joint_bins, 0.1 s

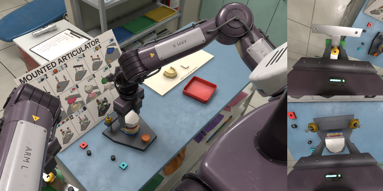R joints 120 -1 -118 84 -65 32 159, 485 44 89, 0 -1 -100, 27 -96 1, 73. L joints 0 131 9 119 -74 39 154, 378 372 194, 0 0 -100, 44 -90 0, 26. Torso joints 693. Base. Camera 6 354 791, 55 -43 -72, -60 -80 1

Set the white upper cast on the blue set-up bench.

128 129 128 129 128 127 128 114 128 128 128 128 128 128 128 0 128 128 128 128
